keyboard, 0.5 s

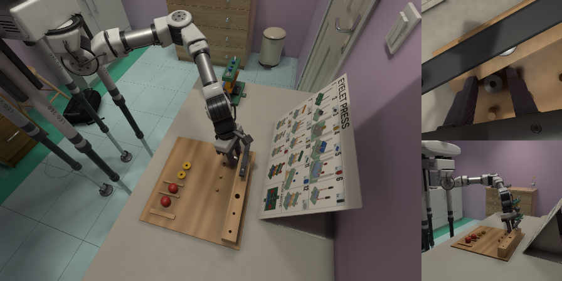R 63 610 366, 26 95 -16, -51 -1 -86, 36. Base. Camera 639, -4 81 59, 100 5 0

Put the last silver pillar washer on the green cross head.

> f6 x36
